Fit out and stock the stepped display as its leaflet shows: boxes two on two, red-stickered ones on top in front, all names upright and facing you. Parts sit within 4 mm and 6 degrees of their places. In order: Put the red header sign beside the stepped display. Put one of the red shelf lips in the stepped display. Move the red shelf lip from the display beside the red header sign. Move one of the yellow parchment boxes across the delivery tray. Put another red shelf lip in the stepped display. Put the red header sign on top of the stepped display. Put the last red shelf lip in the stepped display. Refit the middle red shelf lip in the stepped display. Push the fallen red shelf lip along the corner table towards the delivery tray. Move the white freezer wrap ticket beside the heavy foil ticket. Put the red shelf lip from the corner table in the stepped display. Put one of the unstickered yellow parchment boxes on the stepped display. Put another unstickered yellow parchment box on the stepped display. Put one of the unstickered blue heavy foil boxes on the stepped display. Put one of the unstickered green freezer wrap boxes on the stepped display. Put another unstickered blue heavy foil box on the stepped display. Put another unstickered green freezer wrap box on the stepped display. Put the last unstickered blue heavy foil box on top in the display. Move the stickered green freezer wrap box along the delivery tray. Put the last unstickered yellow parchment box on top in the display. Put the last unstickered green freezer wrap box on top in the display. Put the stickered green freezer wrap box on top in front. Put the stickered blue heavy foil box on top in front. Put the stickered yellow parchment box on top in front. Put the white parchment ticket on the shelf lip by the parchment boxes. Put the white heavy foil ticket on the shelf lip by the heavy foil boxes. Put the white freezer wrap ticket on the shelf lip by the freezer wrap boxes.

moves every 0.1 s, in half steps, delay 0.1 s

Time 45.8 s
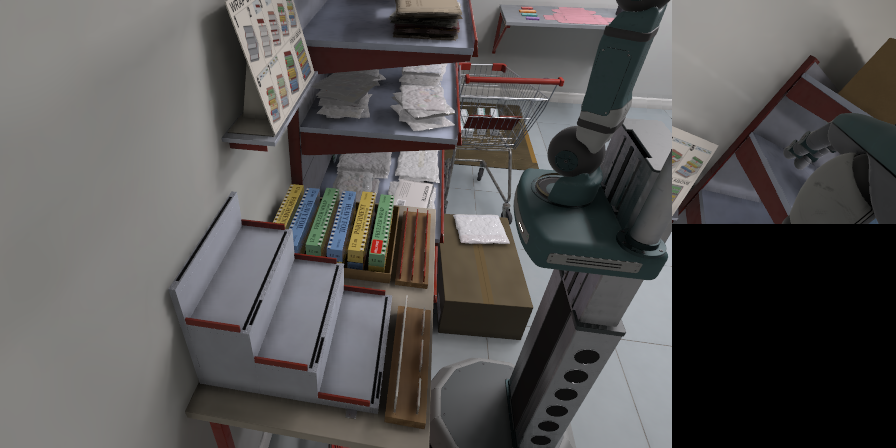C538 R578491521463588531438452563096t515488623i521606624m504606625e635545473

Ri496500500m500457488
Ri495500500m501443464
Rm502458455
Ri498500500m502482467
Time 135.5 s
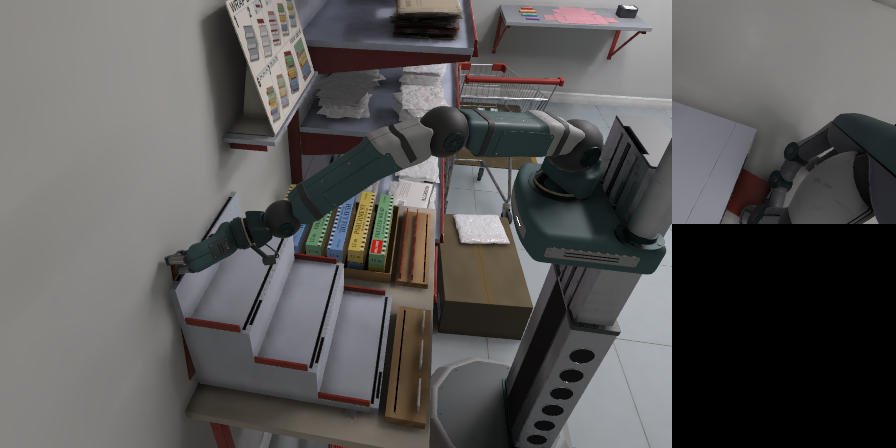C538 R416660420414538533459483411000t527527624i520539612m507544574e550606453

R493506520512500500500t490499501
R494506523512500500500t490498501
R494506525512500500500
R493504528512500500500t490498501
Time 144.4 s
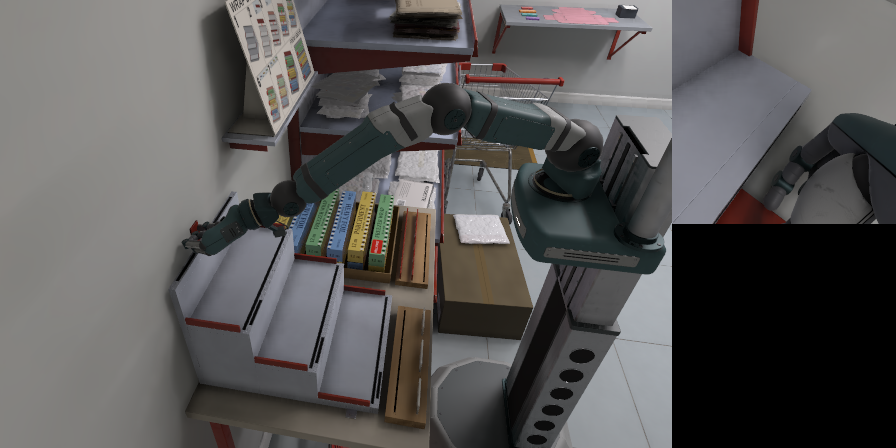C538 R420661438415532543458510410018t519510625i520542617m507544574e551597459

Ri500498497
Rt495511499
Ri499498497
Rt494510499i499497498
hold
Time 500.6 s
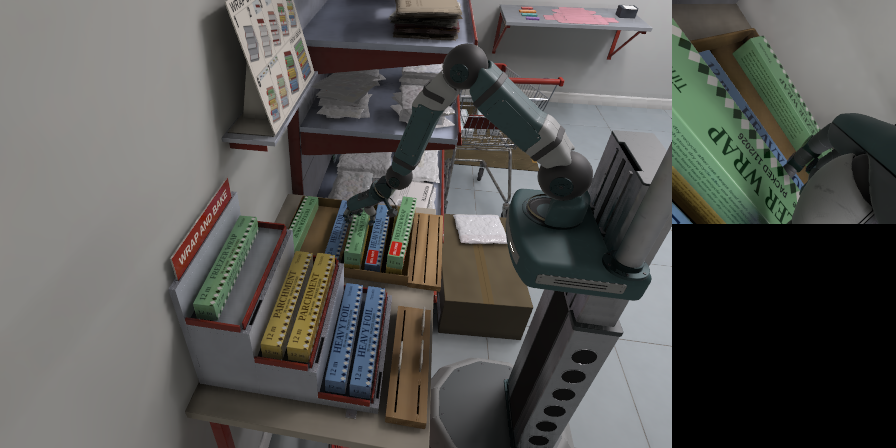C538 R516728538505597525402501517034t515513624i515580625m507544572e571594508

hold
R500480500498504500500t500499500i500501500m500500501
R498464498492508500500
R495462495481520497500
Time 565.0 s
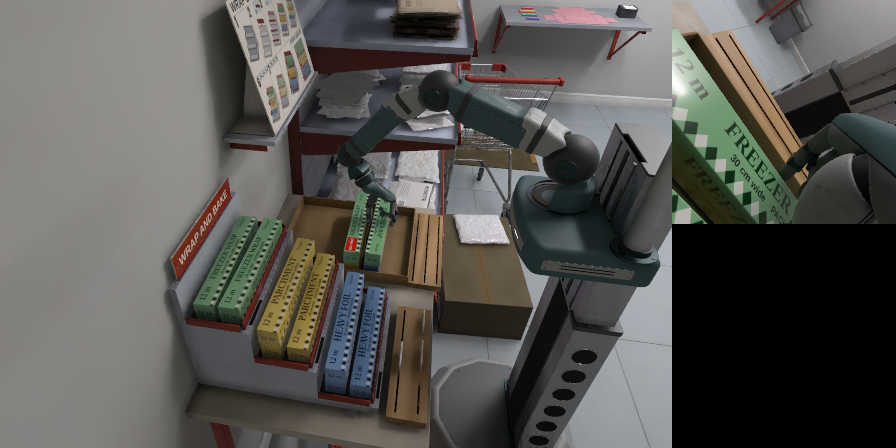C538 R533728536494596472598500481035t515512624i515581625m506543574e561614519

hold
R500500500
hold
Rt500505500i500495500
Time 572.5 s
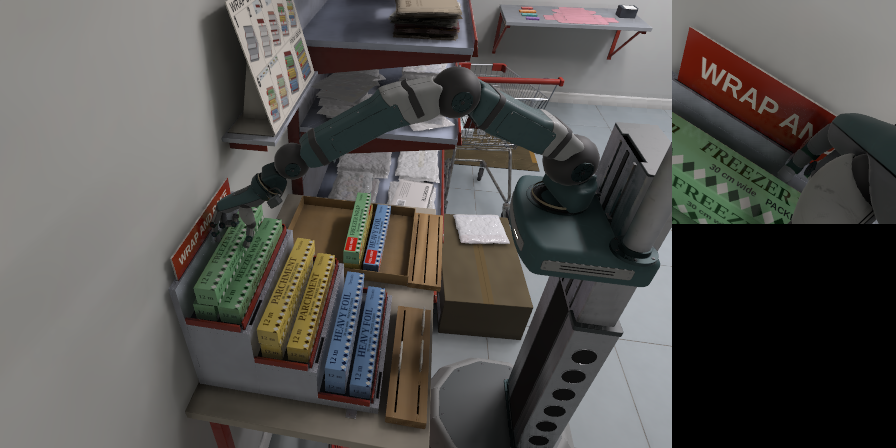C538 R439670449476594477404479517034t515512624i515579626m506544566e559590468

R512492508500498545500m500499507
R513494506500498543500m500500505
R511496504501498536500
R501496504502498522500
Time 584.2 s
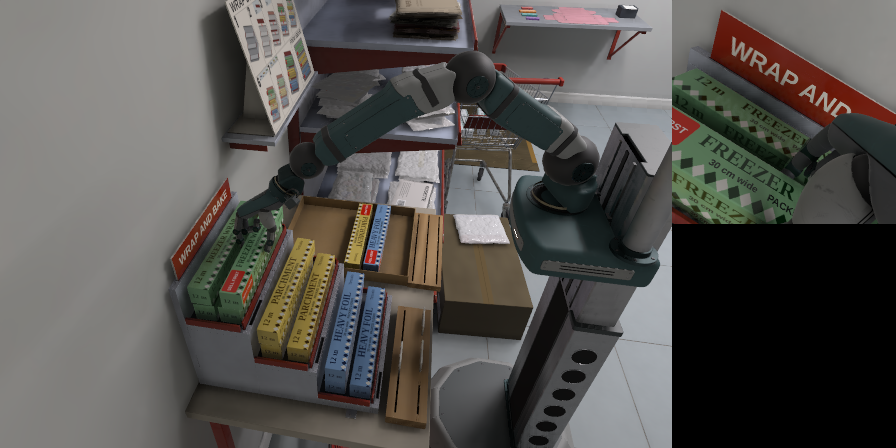C538 R452673446494597476402498519028t515517624i515575626m506544563e563584467

R503492493498498513500t500495500i500504500
R503484485497498527500t500496500
R505484481495498538500t500499500i500503500m500500501
R504490479494498542500m500499505
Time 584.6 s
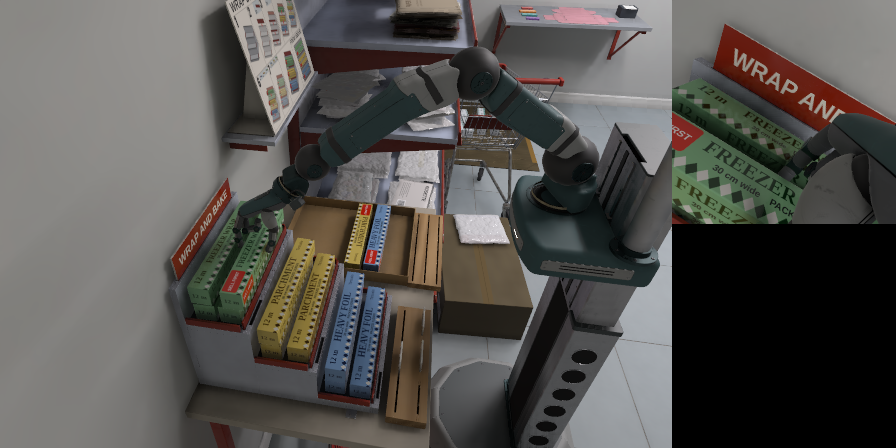C538 R452671444482595474403486518034t514512624i515579626m506544563e566581466

R494496489495498529500m500500506
R483498497t500501500m500500506
R484500501500500502500m500500506
R490502502
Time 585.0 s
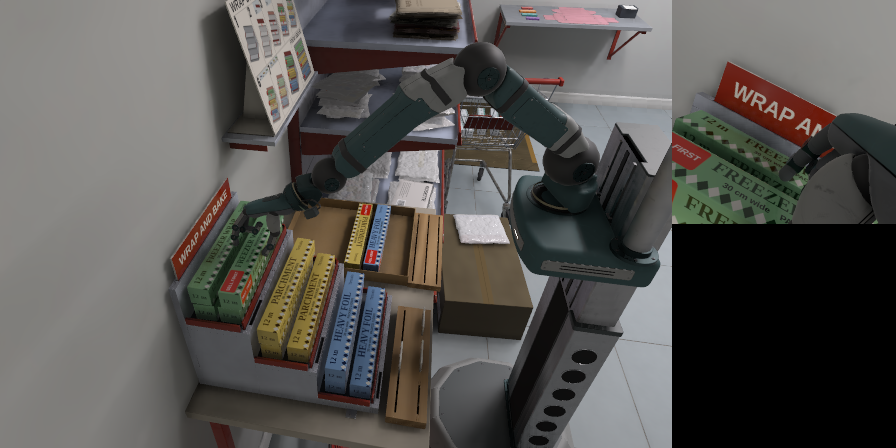C538 R450669442467590471406471517034t515513624i515580626m506544570e565581466

Rt501502500
hold
hold
R509478504t501500500
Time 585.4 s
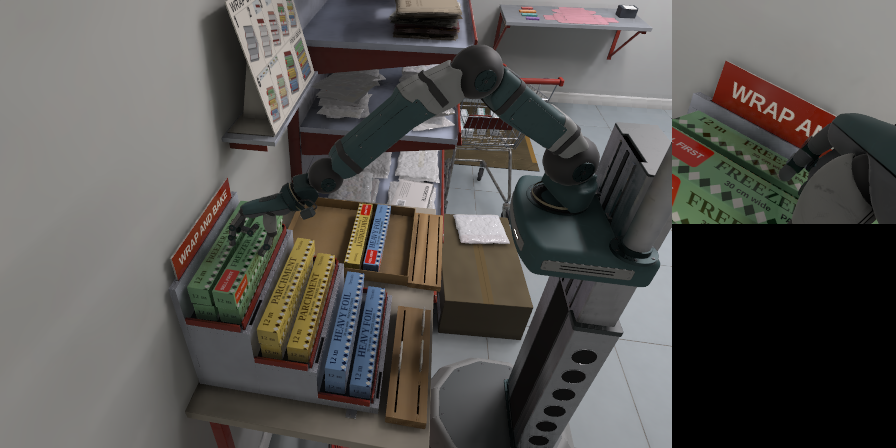C538 R449670442467590472406471517033t515513624i515580626m506544573e565582466

R521458512m500500501
R537452544506502501500t500499500
R547464577510504500500
R549480597512506500500
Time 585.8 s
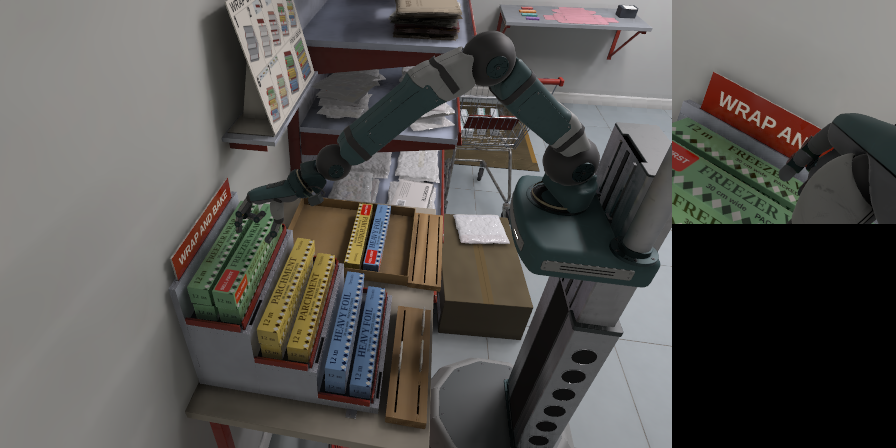C538 R455662450466591476406469518034t516513624i515580626m506544574e572573470

R548496605514506499500
R551508606516506499500
R552514604518506499500
R554518604518506497500
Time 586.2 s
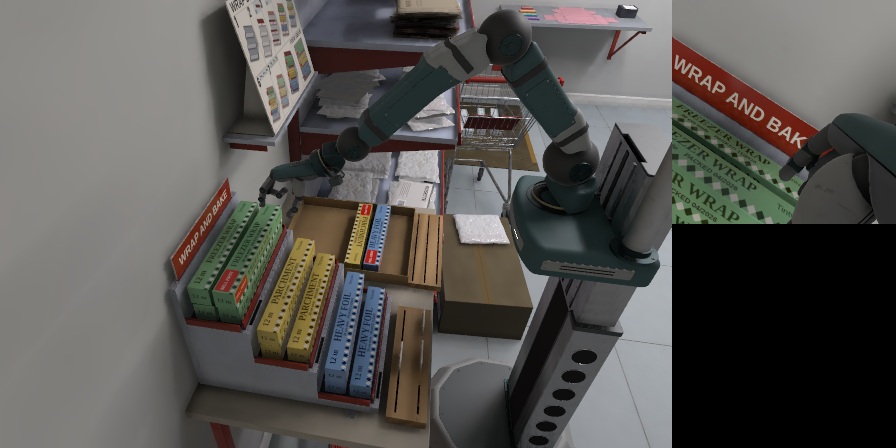C538 R466662472465593487407467519034t516513624i515580626m506544574e579567476

R558524601517506495500
R559530599517506493500
R563534596517506491500
R566540591517506491500
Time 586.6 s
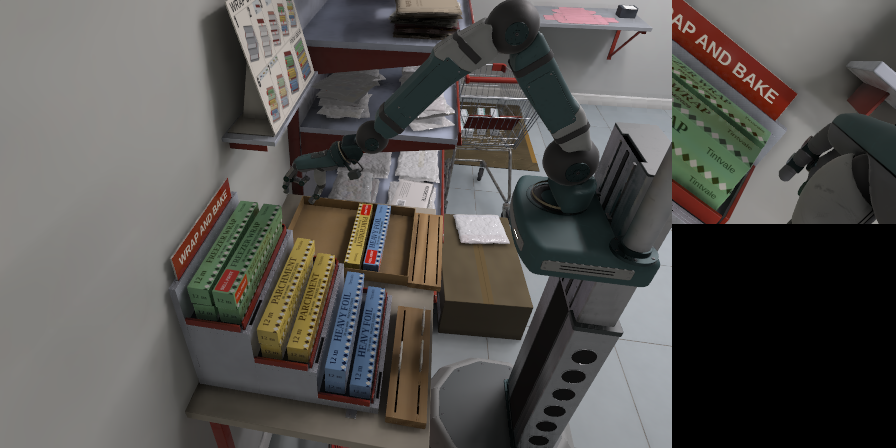C538 R478668492468595500407469519034t516513624i515580626m506544574e584565482

R567546587516506489500
R568550583514504487500
R570554578514504487500
R571560574514504485500
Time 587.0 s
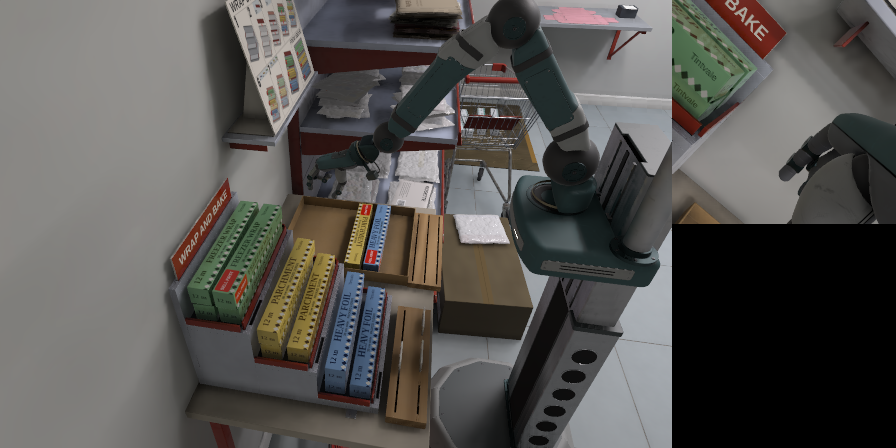C538 R493678509476596511405474519034t516513624i515580626m506544574e585565488

R572564570514504485500
R575568565511502484500
R575570561511502484500
R574572557511502482500
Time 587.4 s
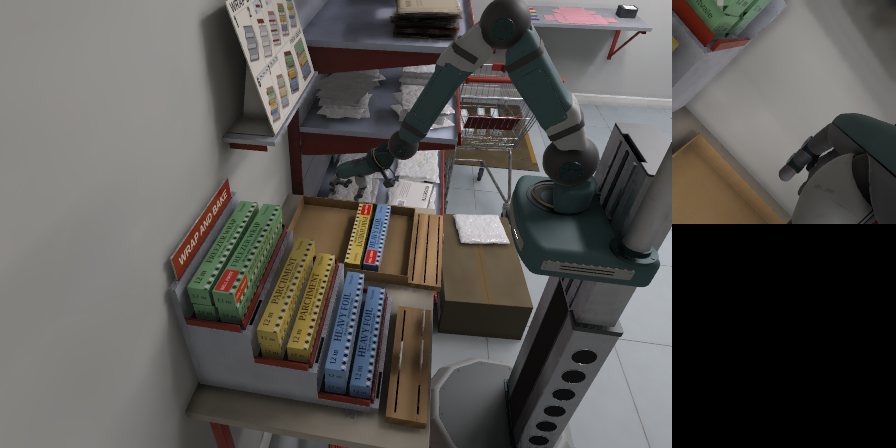C538 R508692522487597520403483519034t516513624i515580626m506544574e582568495

R575576553509502482500
R574580549509502482500
R573584543507500484500
R564588537505500485500
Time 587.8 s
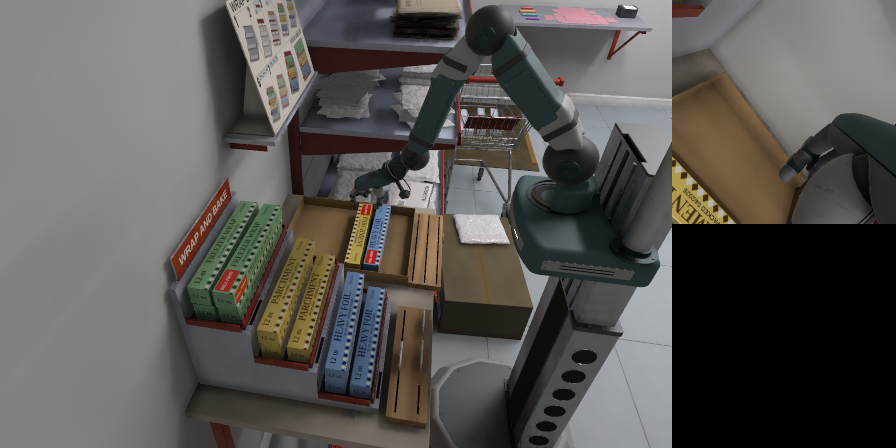C538 R524709532499597525402494519034t516513624i515580626m506544574e577575504

R552590529504500487500
R534578520502500491500
R518558511
R509532504
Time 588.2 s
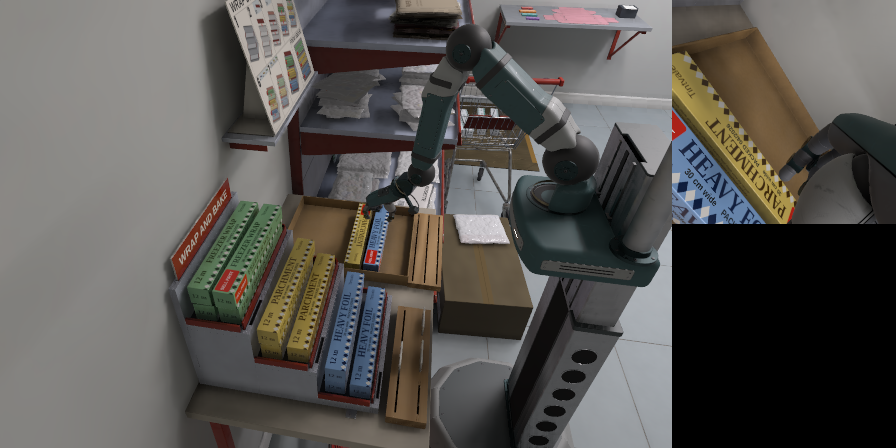C538 R531725536505596527402500519034t516513624i515580626m506544574e571586512

hold
hold
hold
hold
R500514500
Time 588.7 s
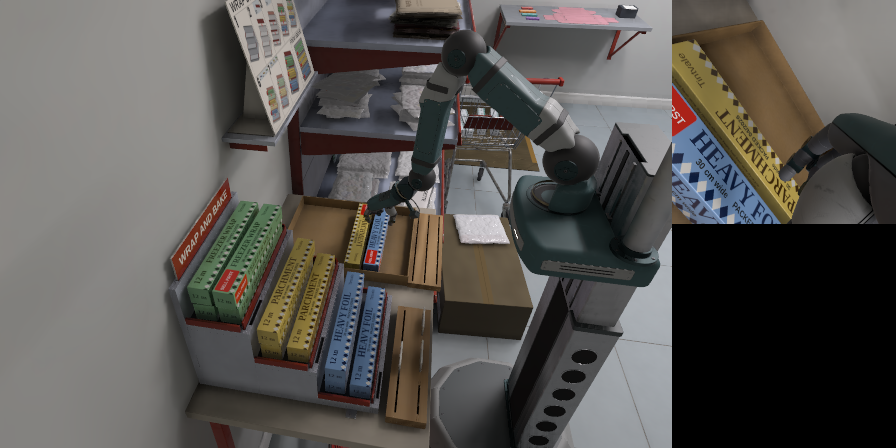C538 R532726536505596527402500519034t516513624i515580626m506544574e570588513

R502528500498502500500
R502538500
R502538500
R500532500
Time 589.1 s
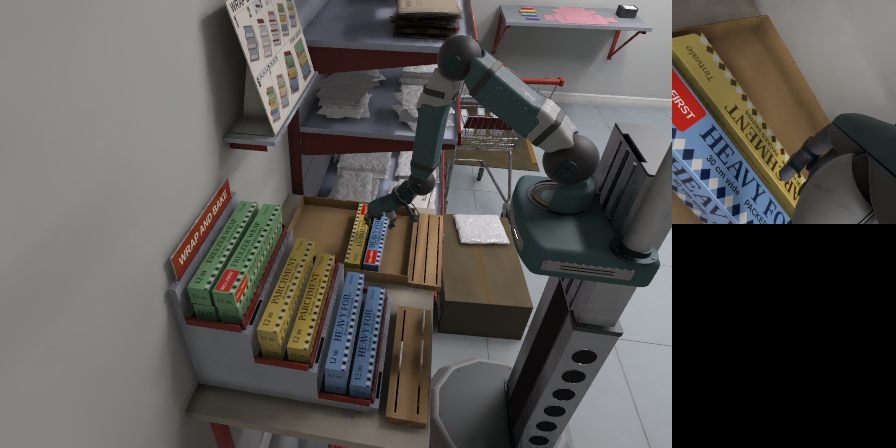C538 R532732536506596527402500520034t516513624i515580626m506544574e567594515

R502522500
R508512499
R516506497
R512514498500500500500
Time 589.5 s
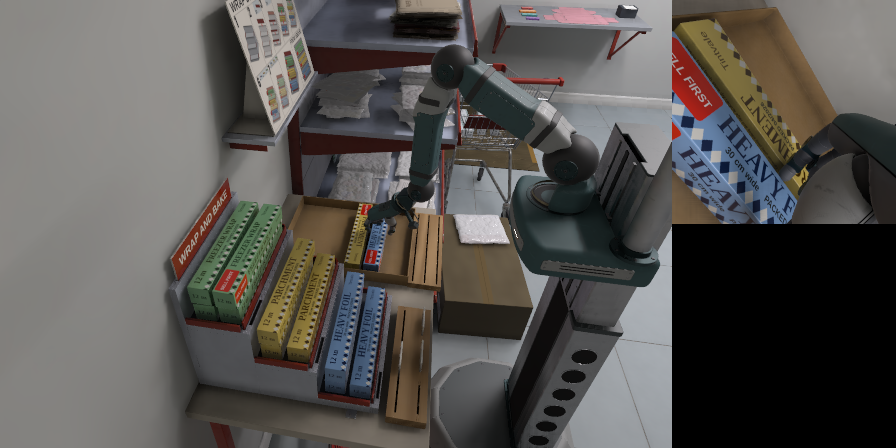C538 R533736536505596527402500520035t516513624i515582626m506544574e566597516

R504526499i501499499
R500522500
hold
hold
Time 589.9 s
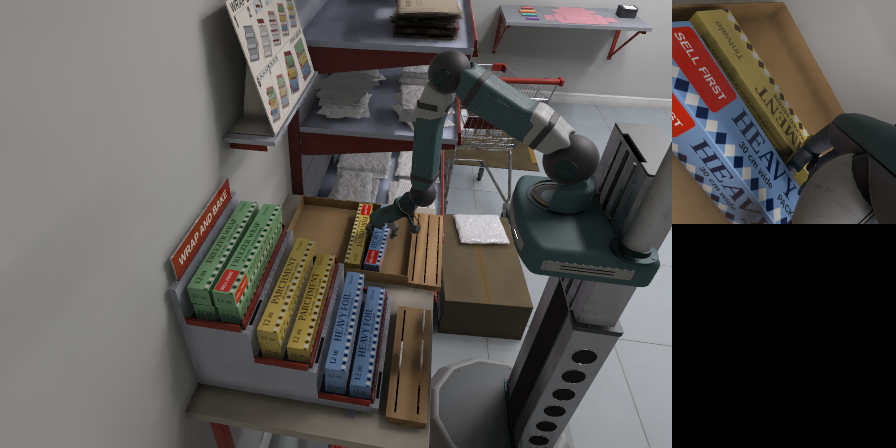C538 R534740536506596527402500520034t516513624i516580625m506544574e564600517

Ri500500501
Rt500505500i500495501
hold
Ri499500500
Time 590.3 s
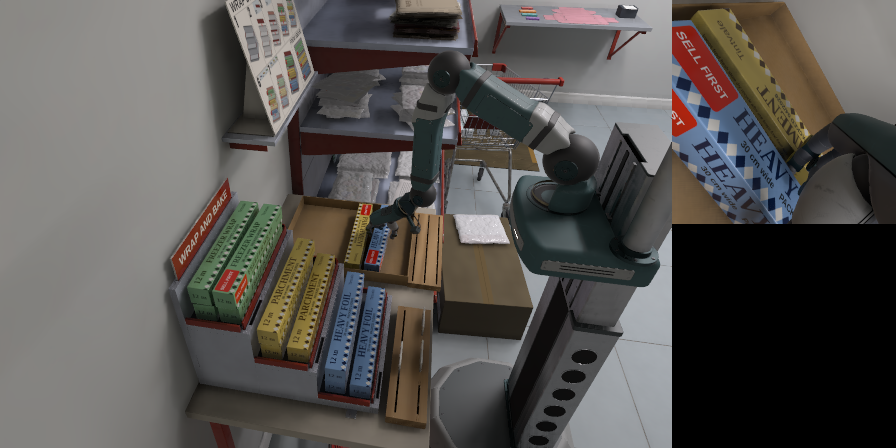C538 R534740536506596527402500520031t516515624i516579626m506544574e565600517

Rt500504500
Rt500504500
Rt499504500i500501500
Rt499500500i501498500
Rt500505499i501493499m500500499
Rt500510498i501488498m500500497
Rt501513497i501487498
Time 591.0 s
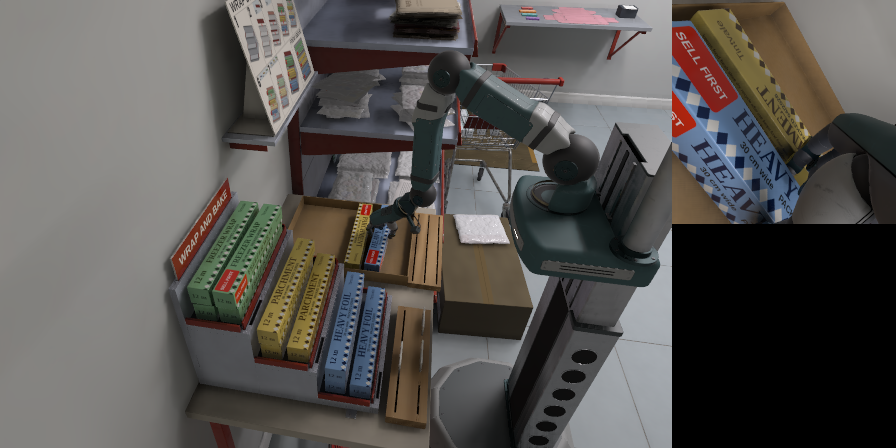C538 R534740536506596527402500520025t515520624i515577625m506544572e565600517

R500494500m500500497
R500474500t500513497i501487498m500500497
R502448498t500513498m500500497
R506420489500498498500m500500497
R512398477497496494500
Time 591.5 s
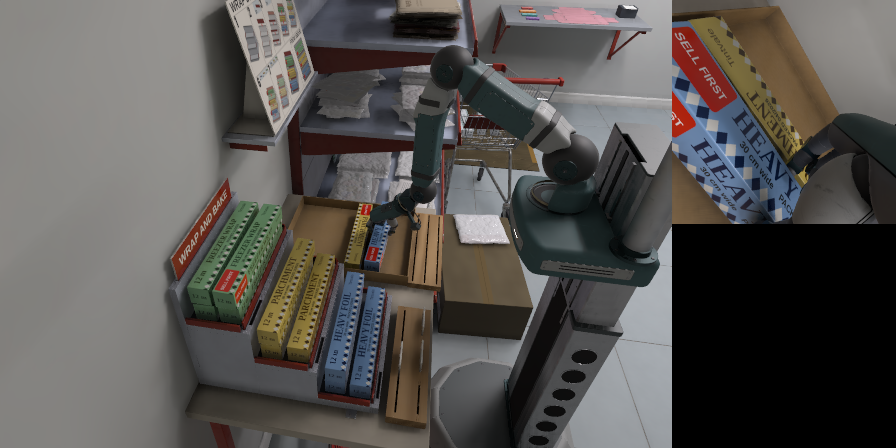C538 R534733536506596527402500520025t515521624i515577625m506544569e569591514

R515392461494494491500m500500497
R512400443492492491500
R500412425489494496500m500500497
R486426413484498499500
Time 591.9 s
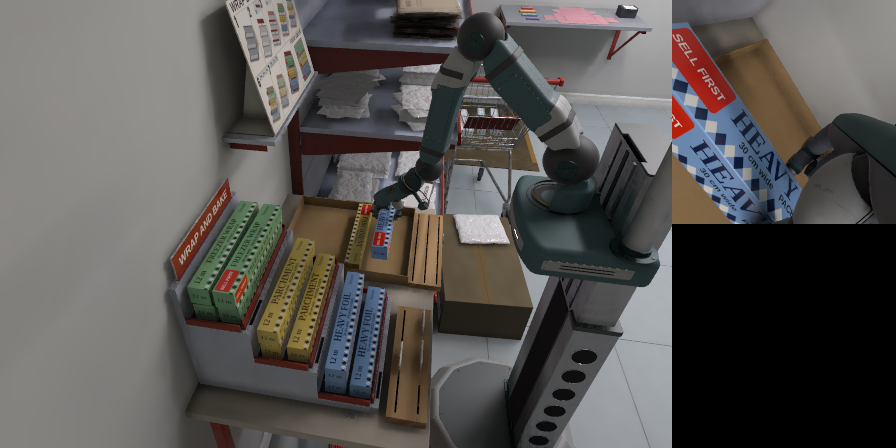C538 R537712526509597523401505515025t515521624i515577625m506544565e581571501

R474440403480502502500
R469450398478504504500m500501499
R466458393477506506500
R467462388477506508500
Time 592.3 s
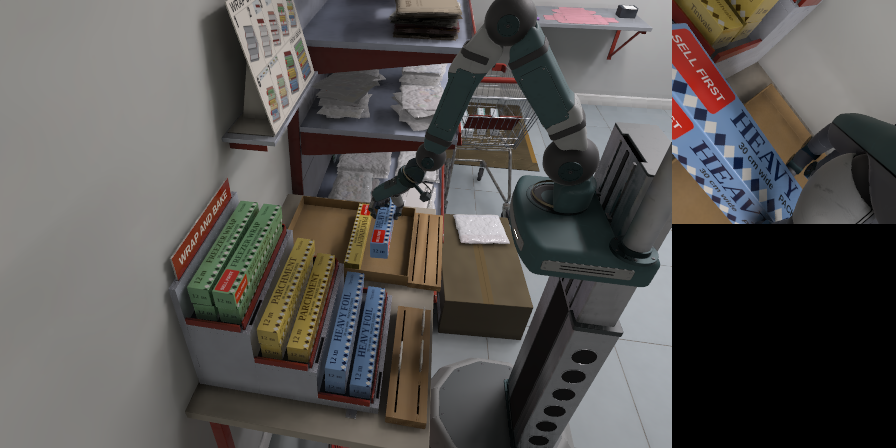C538 R532700507507599510401505516025t515521624i515577625m506544563e588563489

R470468386477504508500
R472470383477504506500
R476472382477504506500
R479476380475504509500
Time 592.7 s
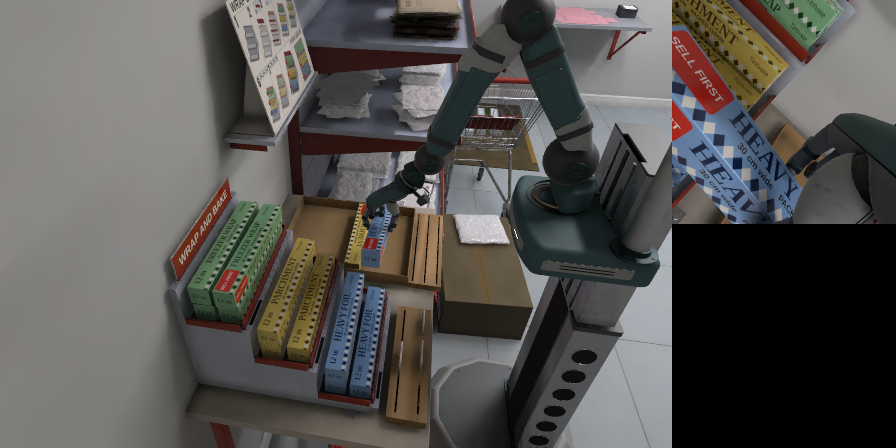C538 R526693484502600495402503519025t515521624i515577625m506545563e591560480

R485480379475502509500
R487482378477500506500
R492490379477498506500
R497500385479498506500
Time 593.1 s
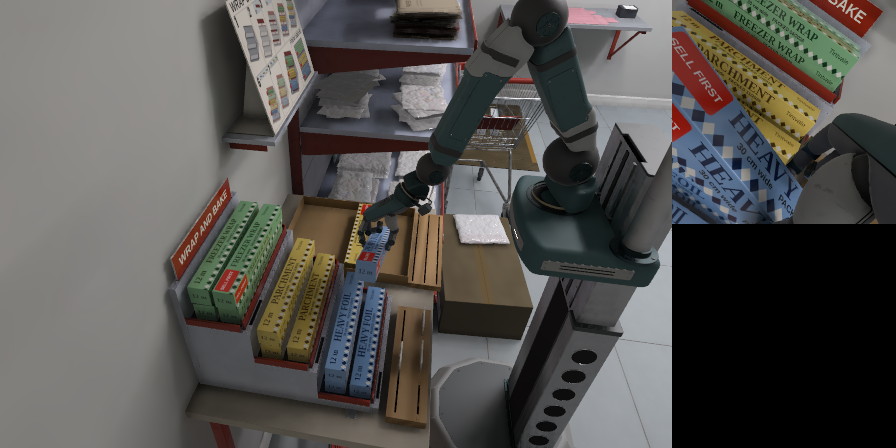C538 R523689460497598479402501520025t515521624i515577625m506545563e592560472

R502518412483498505500
R503530442489498504500
R502524469
R501510486
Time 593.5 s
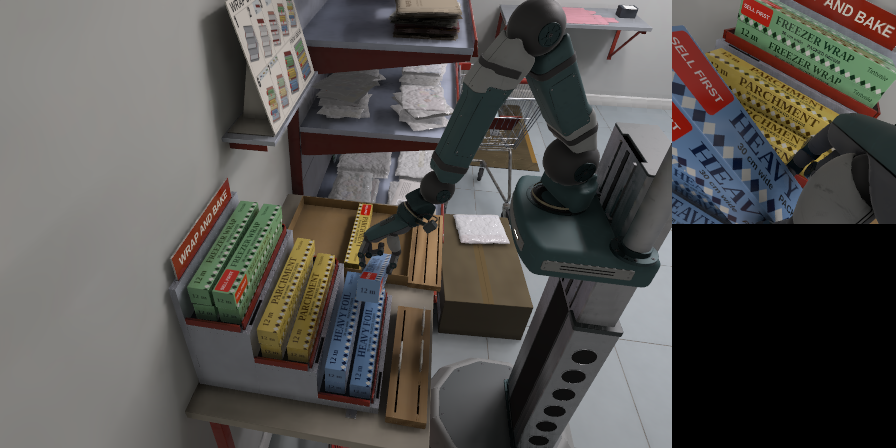C538 R523693445494595469402500518025t515521624i515577625m506545563e587563466

hold
hold
Rt502513497
hold
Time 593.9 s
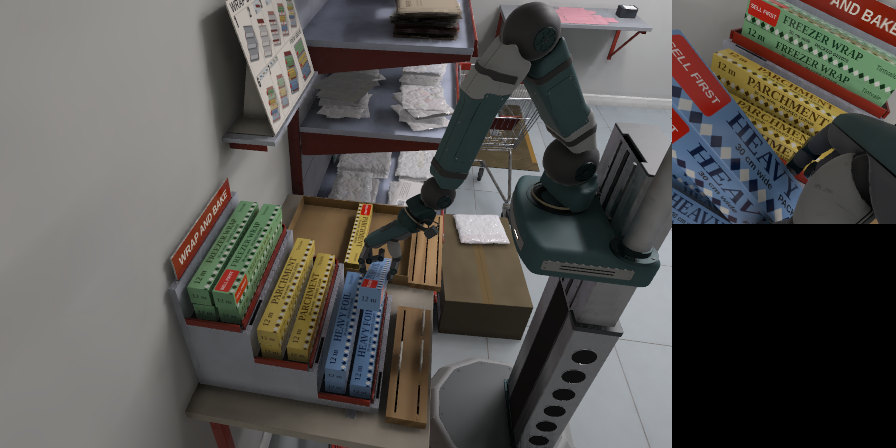C538 R523694444494595469402500518025t515521624i515577625m506545563e586563466

hold
hold
hold
R499520494500498502500
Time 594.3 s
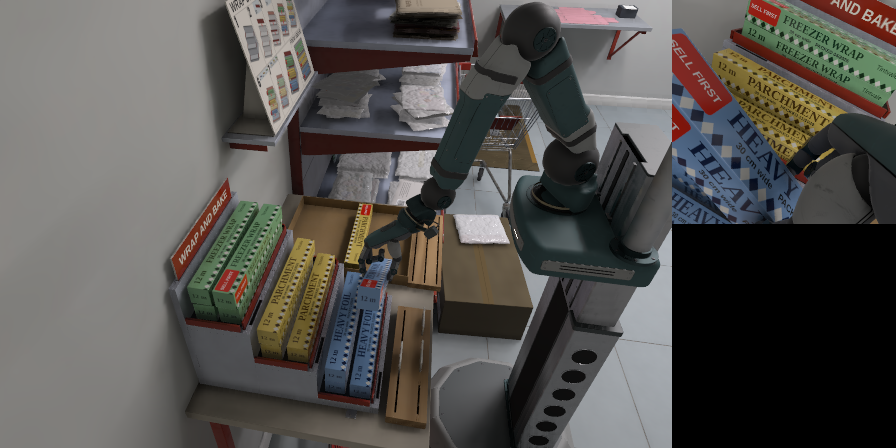C538 R523694444494595469402500518025t515521624i515577625m506545563e586563466

R500540490501496504500
R499550492
R497548493500498502500
R497550482496498501500
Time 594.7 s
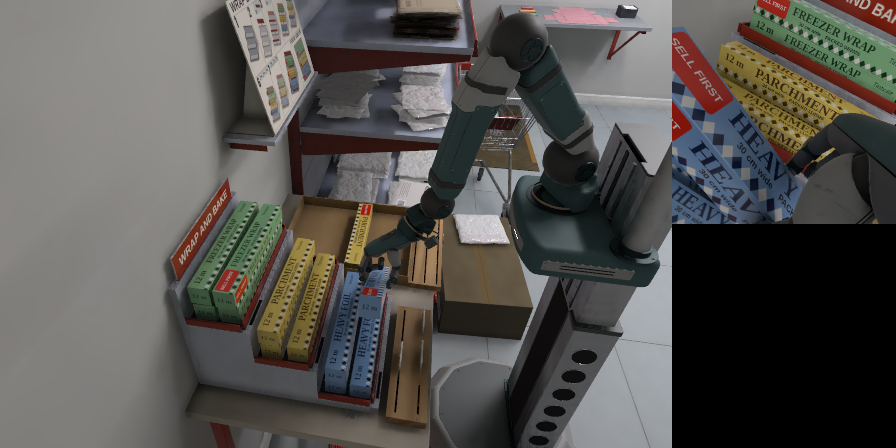C538 R522702442493595469401498516025t515521624i515577625m506545563e577570463

R496554470494500501500
R493562465492500501500
R494566467492500501500
R498564476
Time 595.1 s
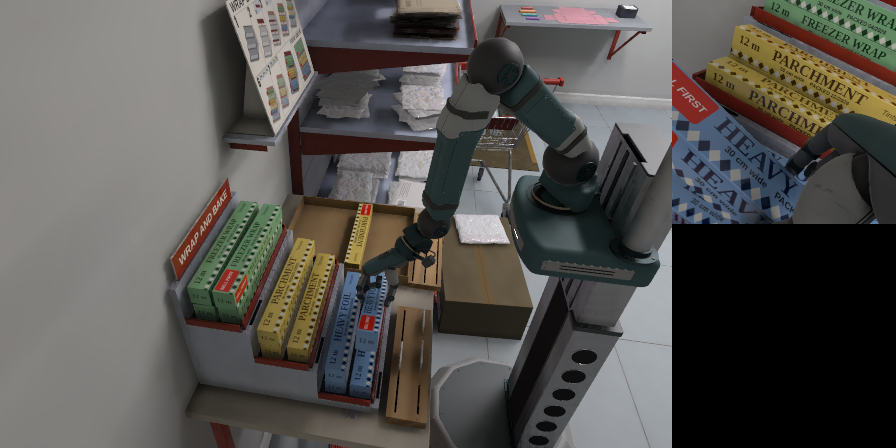C538 R521714436493593465401498515025t515521624i515577625m506545563e567582457

R499552484496500499500
R500530492
hold
R500500500
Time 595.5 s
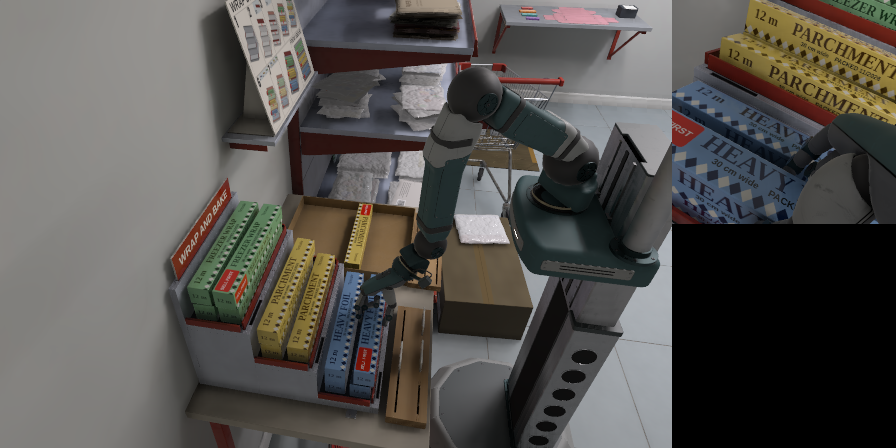C538 R521723433494593463401499515025t515521624i515577625m506545563e563588455

hold
R500500500t501509498i501490499
R502500500t500503500i500497500
R504500499t500499500i500501500
Rt500497500i500503500
R502500500498500502500t500497500
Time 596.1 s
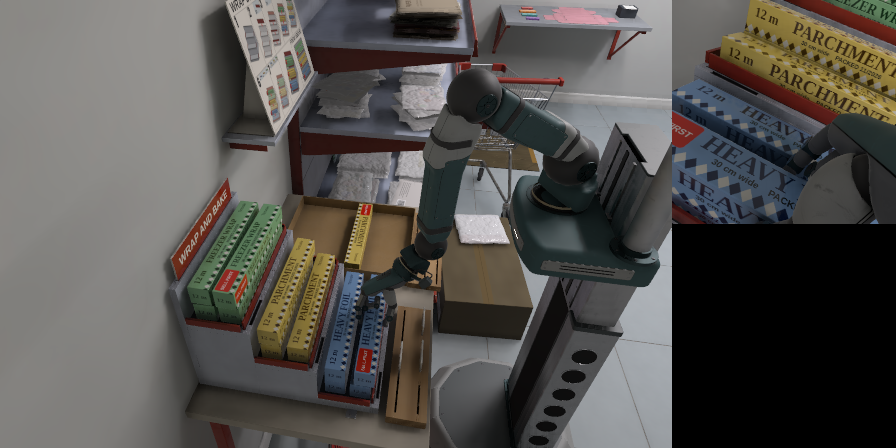C538 R521723433493593463401499515027t515520624i515580625m506545563e563588454

R502494498495502507500
R503488493493502516500i500501500
R504486489488500525500
R506490487484500532500
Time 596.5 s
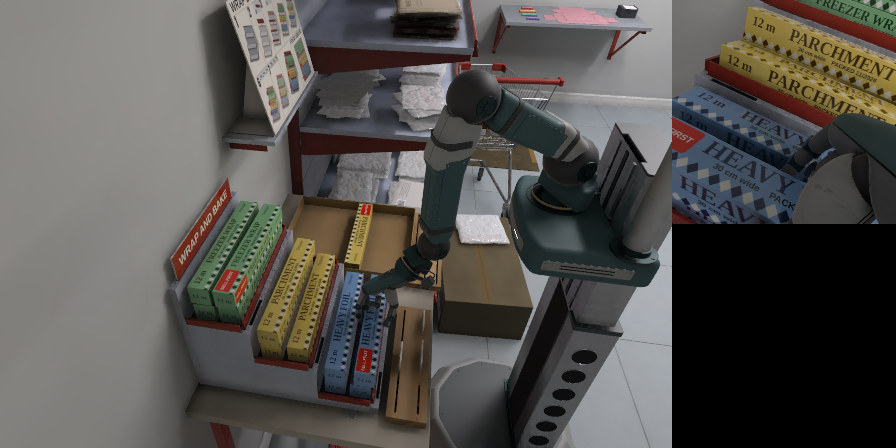C538 R521721432486590460402492516031t515517624i515581625m506545563e562590453

R505496485484500536500
R501498486488498533500
R488498492494498520500t500497500i500498500m500499503
R478498500500500508500m500499506
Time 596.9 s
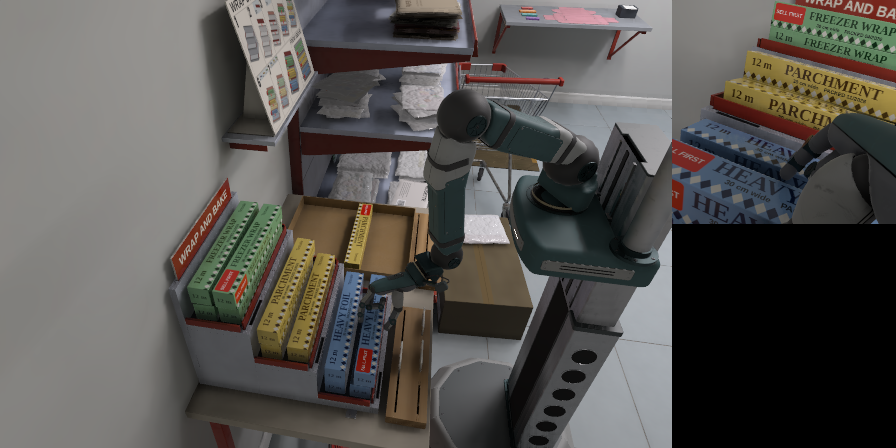C538 R521720429468581451405472517031t515517624i515582625m506545563e558599451

R480500504m500500506
R488500502502500500500m500500505
hold
hold
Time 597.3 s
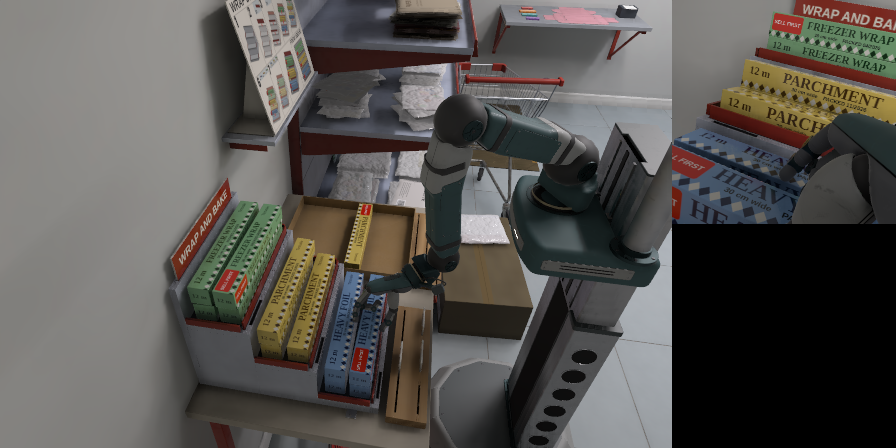C538 R518720429466581452406471517033t515514624i515580625m506544570e557599451

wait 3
R500500502
hold
R500500502
hold
hold
R508478500498502498500t500498500i501502500m500500502
R513456506493504495500
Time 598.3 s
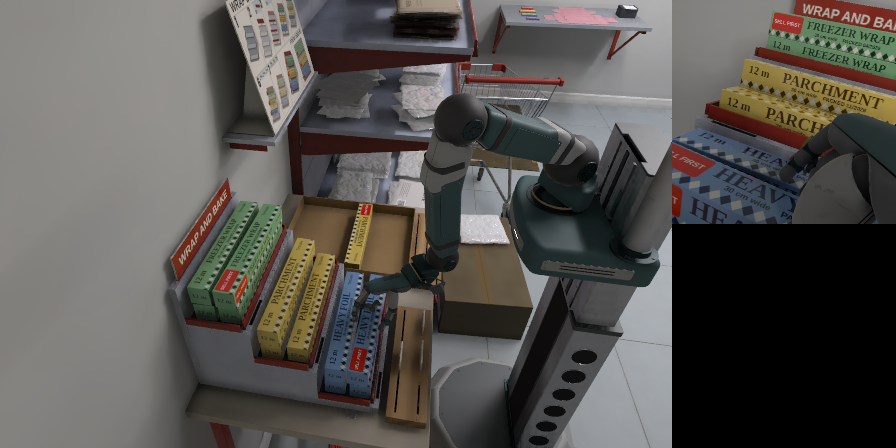C538 R518720430466581452406471517033t515514624i515580625m506544571e558598452

R508446523486514482500m500500502
R497452539482526469500
R489466549479534463500m500500501
R484478554479536463500
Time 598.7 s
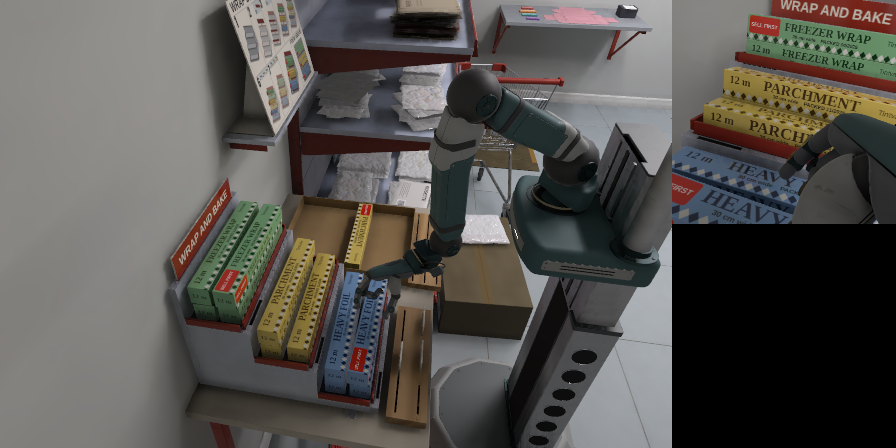C538 R519710435472581448406488532036t515512624i516582625m506544573e566583458

R482486556479538463500
R481490559481540463500
R481492561481542463500
R483494562481542465500
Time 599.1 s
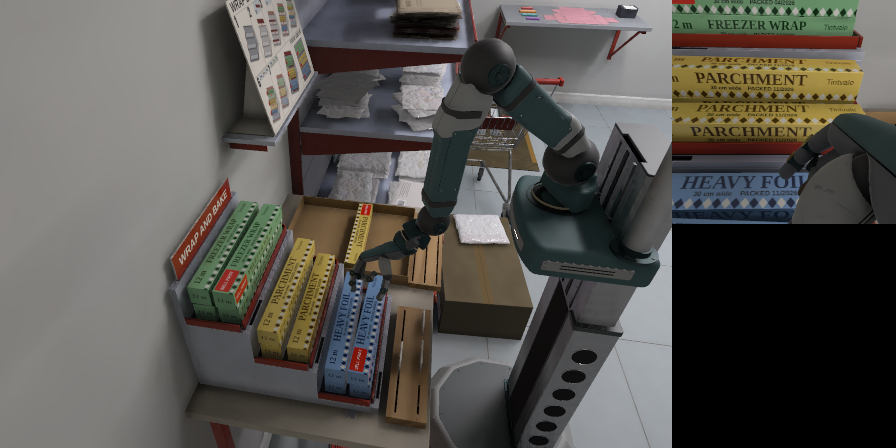C538 R515707446478579443419518556036t515512624i516582625m506544574e571575466

R484494564484544466500
R484496566484544468500
R486498566486544468500
R488500567486546468500
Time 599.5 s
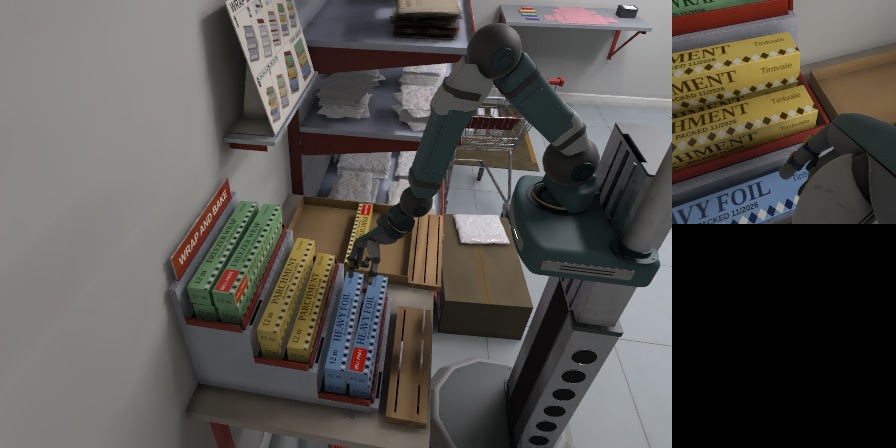C538 R512706458477576440448542574036t515512624i516582625m506544574e573572472

R488500567486546470500
R491500569488546470500
R493502569488546470500
R493502569490548469500
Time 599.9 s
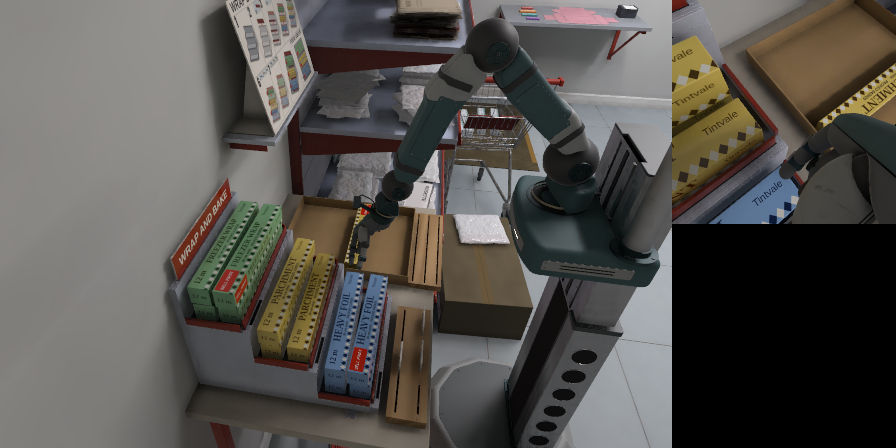C538 R510706471474576441485558580036t515512624i516582625m506544574e573573478

R495504570491548471500
R497504570492548471500
R497506570492548471500
R497506570494550471500
